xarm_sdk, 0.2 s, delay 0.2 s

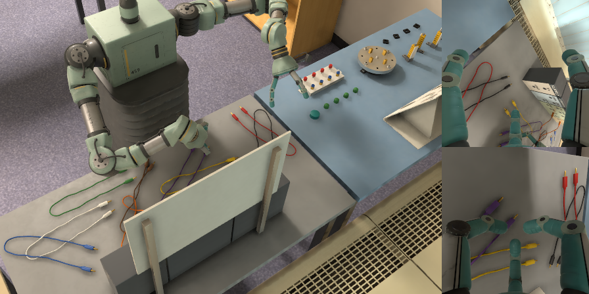R 383 66 926, -25 46 -85, 58 77 25, 27, tips 0 -21 132, 19 11 132, -19 11 133. L 509 381 1099, 73 -9 -67, 67 -6 74, 142, tips 0 82 147, 71 -41 147, -71 -41 147. Base. Camera 1300 -538 2317, -49 37 -79, 57 82 3
right.set_servo_cartesian([383.0, 66.2, 925.8, 163.5, -27.5, 150.9])
right.set_gripper_position(160)
right.move_thumb(0.0, -21.4, 132.4)
right.move_index(18.6, 10.5, 132.2)
right.move_middle(-18.6, 10.6, 132.7)
left.set_servo_cartesian([508.8, 381.3, 1098.8, 132.4, 0.7, 83.8])
left.set_gripper_position(850)
left.move_thumb(0.0, 82.0, 146.6)
left.move_index(71.1, -41.0, 146.5)
left.move_middle(-71.1, -41.0, 146.5)
base.move(0.0, 0.0, 0.0)

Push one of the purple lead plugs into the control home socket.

right.set_servo_cartesian([378.8, 73.0, 889.3, 160.5, -30.0, 160.5])
right.move_thumb(0.0, -21.6, 131.6)
right.move_index(17.9, 9.9, 131.9)
right.move_middle(-18.8, 10.2, 132.8)
left.set_servo_cartesian([508.9, 381.0, 1099.0, 132.4, 0.6, 83.8])
